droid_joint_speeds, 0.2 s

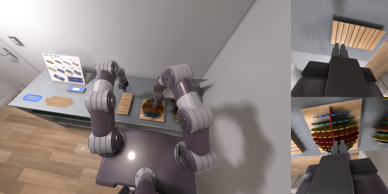R joints -25 45 15 97 1 22 22, 429 -18 132, 0 0 -100, 4 -100 0, 9. L joints 11 50 24 68 -1 39 -101, 535 287 136, 1 1 -100, -100 1 0, 8. Torso joints 890. Base. Camera 13 12 872, 54 8 -84, 15 -99 0

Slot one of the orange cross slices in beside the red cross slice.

[0.29, -0.15, 0.09, 0.18, 0.00, -0.12, -1.19, 0.90, 0.00, 0.01, 0.00, -0.01, 0.00, 0.00, 0.00, 0.90, 0.000, 0.000, 0.000, 0.00]
